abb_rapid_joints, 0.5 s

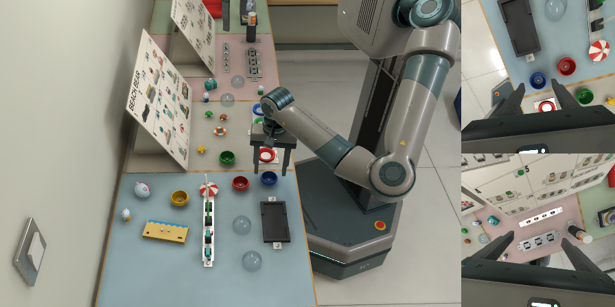R joints 89 90 -98 138 -97 84 -83, 352 -439 186, 0 1 -100, -75 -66 -1, 128. L joints 47 42 -62 119 61 -101 -51, 488 211 55, 0 0 -100, 89 -45 0, 72. Torso joints 775. Base. Camera 928 1011 1061, -25 -65 -72, -93 36 1
T_ROB_R: MoveAbsJ [89.0,90.1,-97.8,138.2,-96.7,83.7,-83.2], vmax, fine, tool0;
T_ROB_R: g_MoveTo 128.0;
T_ROB_L: MoveAbsJ [46.5,42.2,-62.5,119.1,60.6,-100.6,-50.5], vmax, fine, tool0;
T_ROB_L: g_MoveTo 71.6;
Set_torso [774.5];
Set_base [0.0,0.0,0.0];

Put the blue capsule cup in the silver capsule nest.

T_ROB_L: MoveAbsJ [44.2,42.1,-63.9,116.5,57.4,-97.2,-52.3], vmax, fine, tool0;
